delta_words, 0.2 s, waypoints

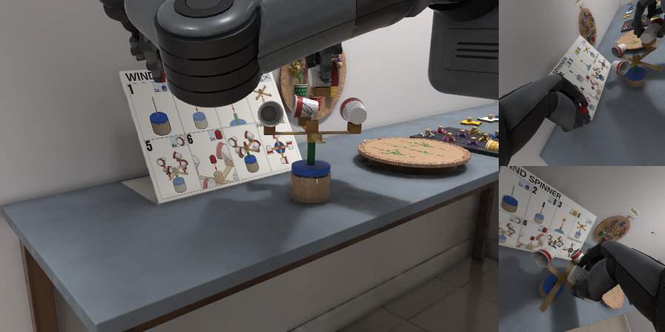R 135 88 931, 1 100 5, -17 -5 98, 35, tips 17 21 124, 26 72 125, 6 73 125, -13 41 60. L -155 77 838, 17 99 -1, -12 1 -99, 12, tips 17 -32 123, 25 -61 125, 6 -60 124, -13 -41 60. Base. Camera 360, 0 28 96, 100 1 0

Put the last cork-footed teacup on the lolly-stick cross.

R left 7 down 24 near 37 cw 3 close 15t500505499i500499500m500497499r500499500 L up 1 tipaway 0 close 12t501496499i500503499m500501499r500500500 B500500500
